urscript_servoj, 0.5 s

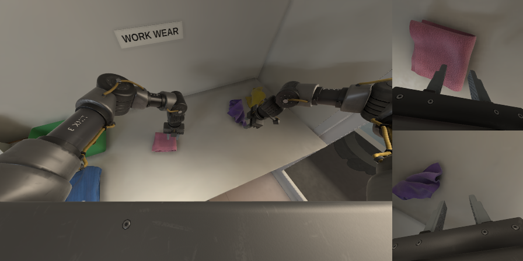R joints 87 44 -114 96 -45 -12 59, 581 -293 145, 29 17 -94, -95 20 -26, 47. L joints 81 3 -123 69 -67 -1 -15, 533 141 61, -2 20 -98, 8 -98 -21, 44. Torso joints 844. Base. Head 0 56. Camera 122 -1 747, 56 0 -83, 0 -100 0
servoj([1.5101, 0.7629, -1.9872, 1.6681, -0.7878, -0.2008, 1.0212]) # right
rq_move(147) # right
servoj([1.4066, 0.0469, -2.1435, 1.2119, -1.1721, -0.0128, -0.2664]) # left
rq_move(154) # left
set_torso([0.844])
set_base([0.000, 0.000, 0.0000])
set_head([-0.0011, 0.9766])

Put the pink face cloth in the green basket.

servoj([1.5092, 0.7645, -1.9873, 1.6665, -0.7858, -0.1989, 1.0185]) # right
servoj([1.3863, -0.0123, -2.1666, 1.1443, -1.1946, -0.0008, -0.2796]) # left
set_base([0.000, 0.000, 0.0001])
